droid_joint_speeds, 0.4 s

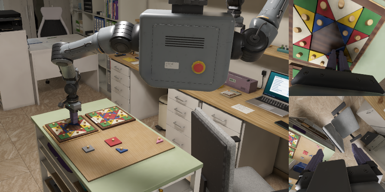R joints 140 29 -129 98 -75 41 149, 496 -219 531, 0 0 -100, 0 -100 0, 94. L joints 35 70 -70 64 -53 -1 46, 347 618 38, 0 0 -100, 57 82 0, 11. Torso joints 708. Base. Camera -1138 -34 866, 91 15 -39, 17 -99 2

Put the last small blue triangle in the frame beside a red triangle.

[0.00, 0.00, 0.00, 0.00, 0.00, 0.00, 0.00, 0.00, 0.01, 0.06, 0.02, 0.08, -0.04, -0.01, 0.03, 0.72, 0.001, 0.000, 0.000, 0.000]
